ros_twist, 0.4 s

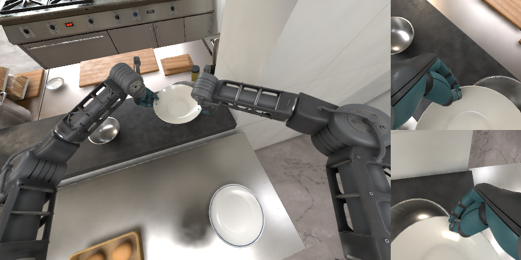R 624 -26 289, 47 48 -74, -8 -81 -58, 0, tips 15 41 124, 23 54 125, 5 55 125, -13 50 121. L 649 183 298, 31 -59 -75, -15 -81 57, 0, tips 16 -45 123, 19 -58 125, 5 -57 125, -13 -53 121. Base. Head 0 63. Camera 223 0 812, 45 0 -89, 0 -100 0

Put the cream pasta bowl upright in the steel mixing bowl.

right_twist: {linear: {x: 0.174, y: -0.045, z: -0.021}, angular: {x: 0.00, y: 0.00, z: 0.02}}
right_gripper: {position: 0.000}
right_thumb: {thumb_x: 0.000, thumb_y: 0.000, thumb_z: 0.000}
right_index: {index_x: -0.002, index_y: -0.008, index_z: -0.006}
right_middle: {middle_x: 0.000, middle_y: 0.000, middle_z: 0.000}
right_ring: {ring_x: 0.000, ring_y: 0.000, ring_z: 0.001}
left_twist: {linear: {x: 0.171, y: -0.045, z: -0.019}, angular: {x: -0.01, y: 0.00, z: 0.01}}
left_gripper: {position: 0.000}
left_thumb: {thumb_x: 0.000, thumb_y: 0.000, thumb_z: 0.000}
left_index: {index_x: 0.000, index_y: 0.000, index_z: 0.000}
left_middle: {middle_x: 0.000, middle_y: 0.000, middle_z: 0.000}
left_ring: {ring_x: 0.000, ring_y: 0.000, ring_z: 0.000}
cmd_vel: {linear: {x: 0.000, y: 0.000}, angular: {z: 0.000}}
head: {pan: 0.00, tilt: 0.00}
